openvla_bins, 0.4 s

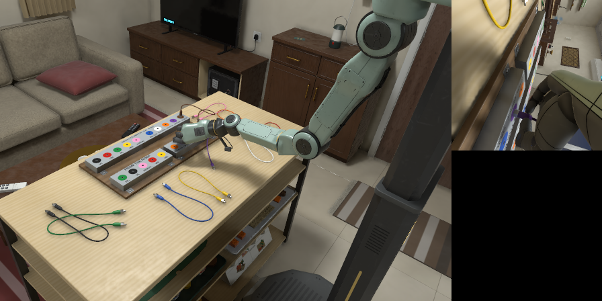R -187 -62 1543, -53 -4 85, -83 23 -51, 4, tips 23 39 128, 24 72 130, 8 53 79, -14 50 70. Base. Camera 931, 9 -81 -58

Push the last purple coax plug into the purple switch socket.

133 130 121 128 128 128 15 128 128 128 128 129 128 128 128 134 128 127 134 128 128 128
